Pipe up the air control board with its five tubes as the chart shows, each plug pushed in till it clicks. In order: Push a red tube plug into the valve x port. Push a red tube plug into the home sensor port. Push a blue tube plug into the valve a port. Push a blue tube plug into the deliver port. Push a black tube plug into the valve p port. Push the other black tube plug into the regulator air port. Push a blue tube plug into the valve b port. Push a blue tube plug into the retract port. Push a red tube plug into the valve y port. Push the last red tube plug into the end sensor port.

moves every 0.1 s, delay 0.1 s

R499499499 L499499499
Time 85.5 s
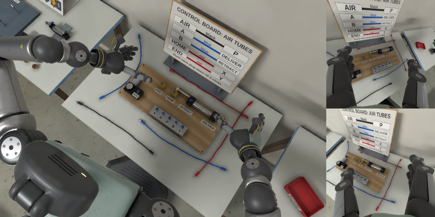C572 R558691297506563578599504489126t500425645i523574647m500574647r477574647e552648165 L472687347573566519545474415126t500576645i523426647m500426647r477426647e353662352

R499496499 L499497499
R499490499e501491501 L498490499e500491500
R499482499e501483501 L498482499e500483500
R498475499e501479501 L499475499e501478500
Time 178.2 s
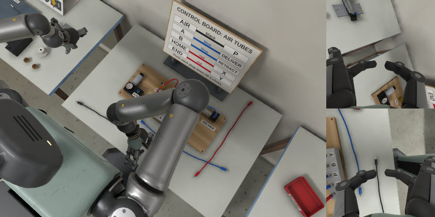C572 R478758278522592469435490424017t500482629i523600632m500516630r477599632e520645298 L399733409507582557585465540017t500518629i523405635m500484631r477405635e324661354

B508478499
B503492500
hold
hold
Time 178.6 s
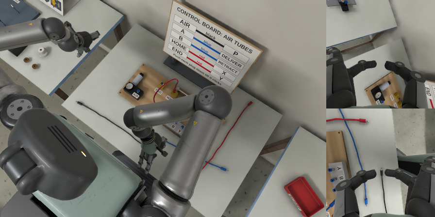C572 R485757275523592469435491424017t500482629i523600632m500516630r477599632e526645296 L406733406507582557585465540017t500518629i523405635m500484631r477405635e329661352

hold
hold
hold
hold
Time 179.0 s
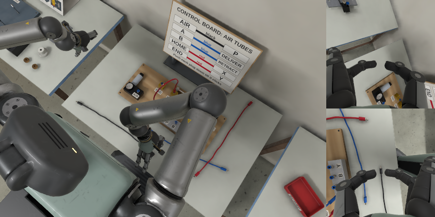C572 R485757276523592469435491424017t500482629i523600632m500516630r477599632e526645296 L406733407508582557585465540017t500518629i523405635m500484631r477405635e330661353

hold
hold
hold
R497506500500501500500
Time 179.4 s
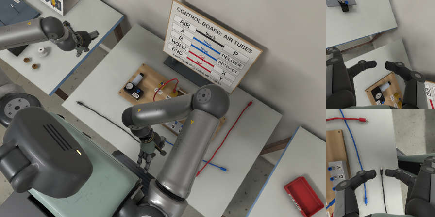C572 R485757276523592469435491424017t500482629i523600632m500516630r477599632e526645296 L406733407508582557585465540017t500518629i523405635m500484631r477405635e329661353

R495515502500503500500
R491525505500506500500
R487533508500509499500
R483539509500511499500
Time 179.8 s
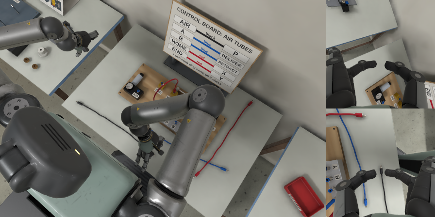C572 R482765278521592467430490429017t500482629i523600632m500516630r477599632e523655299 L406733406508582557585465540017t500518629i523405635m500484631r477405635e330661353

R483540510500511499500
R486533508500508499500
R490523504
R495511501
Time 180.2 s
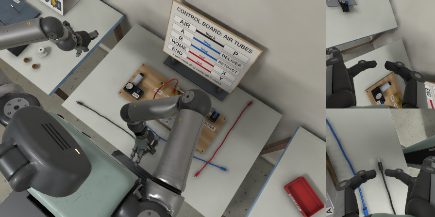C572 R475781282518591464421491439017t500482629i523600632m500516630r477599632e516668302 L406733407508582556585465540017t500518629i523405635m500484631r477405635e330661353

R499503499
hold
hold
hold
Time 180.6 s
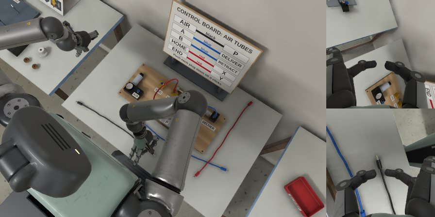C572 R474783282518592464421491439017t500482629i523600632m500516630r477599632e516668302 L406733406508582557585465540017t500518629i523405635m500484631r477405635e330661353

hold
hold
R501499499
R502500498
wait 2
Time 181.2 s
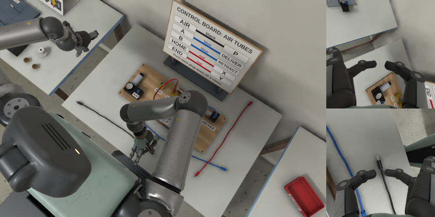C572 R475783282518592464421491439017t500482629i523600632m500516630r477599632e517668301 L406733407508582557585465540017t500518629i523405635m500484631r477405635e330661353

R500499499
hold
R501504497
R503512493e505515496
R504517492e507522494
R504517493
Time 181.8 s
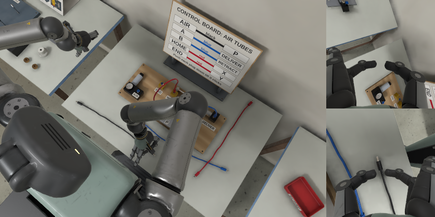C572 R475787280518592464421491439017t500482629i523600632m500516630r477599632e518674300 L406733407508582557585465540017t500518629i523405635m500484631r477405635e330661353

R503514496501500500500
R501511497
R500506498
hold
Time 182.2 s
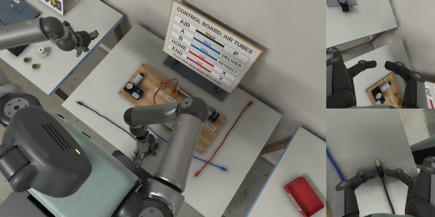C572 R476792279518592465421492439017t500482629i523600632m500516630r477599632e518677299 L406733407508582557585465540017t500518629i523405635m500484631r477405635e330661353

hold
Rt500502500i500503497m500498500r500504497
Rt500505500m500495500
hold
